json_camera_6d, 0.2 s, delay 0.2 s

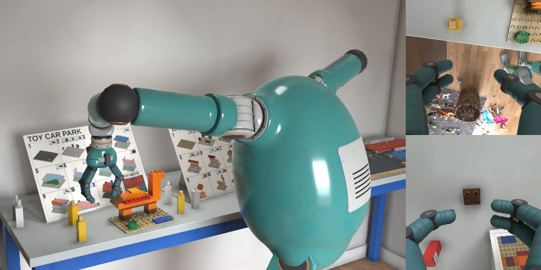R 353 149 2099, -2 97 24, -79 13 -60, 43, tips 0 -31 129, 12 29 131, -12 29 131. L -294 174 1522, -4 97 25, 80 -12 58, 57, tips 0 38 146, 12 -36 146, -12 -36 147. Base. Camera 714, 3 -97 -25
{"right": {"position": [0.353, 0.149, 2.099], "rotation": [0.608, 0.207, -0.767, -0.793, 0.128, -0.595], "gripper": 0.043, "thumb": [0.000, -0.031, 0.129], "index": [0.012, 0.029, 0.131], "middle": [-0.012, 0.029, 0.131]}, "left": {"position": [-0.294, 0.174, 1.522], "rotation": [-0.592, -0.223, 0.774, 0.805, -0.118, 0.582], "gripper": 0.057, "thumb": [0.000, 0.038, 0.146], "index": [0.012, -0.036, 0.146], "middle": [-0.012, -0.036, 0.147]}, "base": [0.000, 0.000, 0.000]}

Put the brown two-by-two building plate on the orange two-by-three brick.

{"right": {"position": [0.354, 0.154, 2.100], "rotation": [0.607, 0.209, -0.767, -0.795, 0.128, -0.593], "gripper": 0.043, "thumb": [0.000, -0.031, 0.129], "index": [0.012, 0.030, 0.131], "middle": [-0.012, 0.029, 0.131]}, "left": {"position": [-0.294, 0.174, 1.522], "rotation": [-0.592, -0.223, 0.774, 0.805, -0.118, 0.582], "gripper": 0.057, "thumb": [0.000, 0.038, 0.146], "index": [0.012, -0.037, 0.146], "middle": [-0.012, -0.037, 0.147]}, "base": [0.000, 0.000, -0.001]}
